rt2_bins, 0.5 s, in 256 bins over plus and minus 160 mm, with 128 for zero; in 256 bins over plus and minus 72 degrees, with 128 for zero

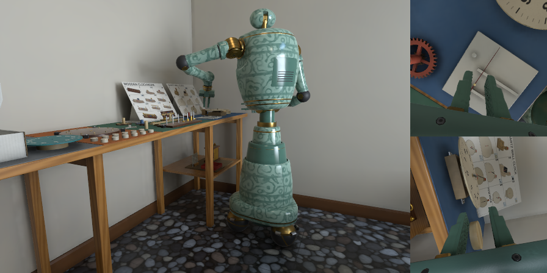R 394 -69 875, 67 74 -6, 4 4 100, 30. L 380 265 893, 24 -3 -97, -55 -83 -11, 20. Base. Camera -1364 1101 983, 89 -42 -17, -43 -90 -2

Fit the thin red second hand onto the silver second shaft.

0 128 128 128 128 128 128 184 112 145 102 131 147 101 209 128 128 128
